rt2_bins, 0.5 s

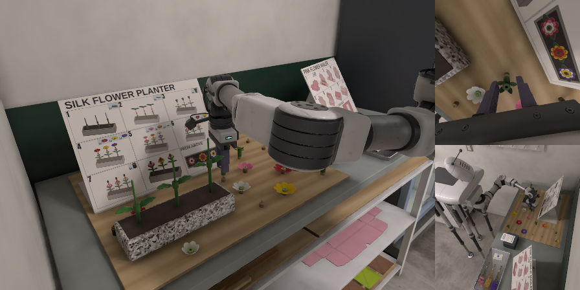R 662 246 63, 0 0 -100, 95 -30 0, 34. Base. Camera 73 671 443, 75 -52 -40, -58 -81 -4

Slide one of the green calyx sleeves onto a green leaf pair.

0 112 177 185 128 128 128 182 128 128 128
